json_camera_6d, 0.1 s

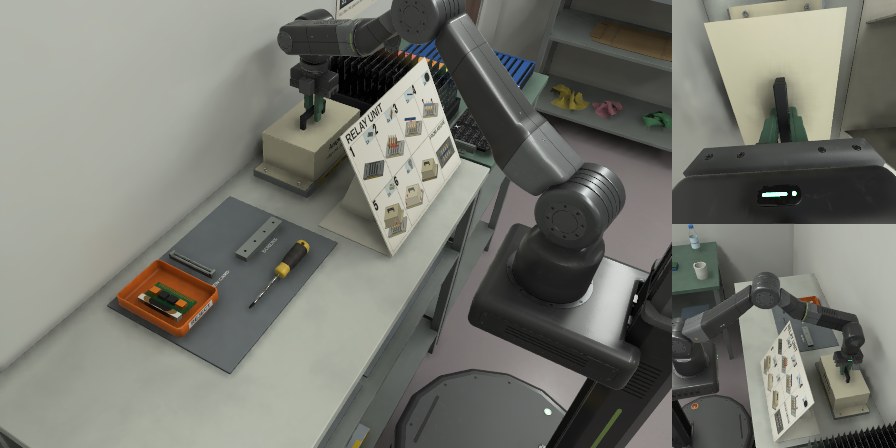R -57 -275 1482, -5 74 67, 86 36 -35, 14. Base. Camera 934, 5 -74 -68
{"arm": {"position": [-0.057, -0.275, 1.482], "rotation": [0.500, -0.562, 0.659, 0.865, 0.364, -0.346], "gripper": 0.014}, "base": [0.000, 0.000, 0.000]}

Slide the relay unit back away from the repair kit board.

{"arm": {"position": [-0.057, -0.286, 1.487], "rotation": [0.507, -0.564, 0.652, 0.860, 0.372, -0.349], "gripper": 0.000}, "base": [0.000, 0.000, 0.000]}
